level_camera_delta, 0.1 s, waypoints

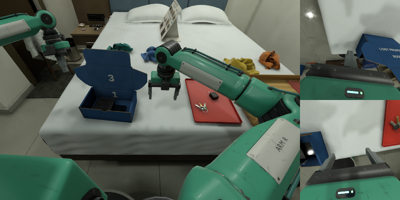R 65 436 447, -1 100 1, 100 1 -3, 101. L -404 387 576, 17 92 -35, 98 -19 -4, 0. Base. Camera 1262, 1 72 70, 100 -2 0

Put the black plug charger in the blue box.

R584500525500496499496 L500500500501500501500 B500500500
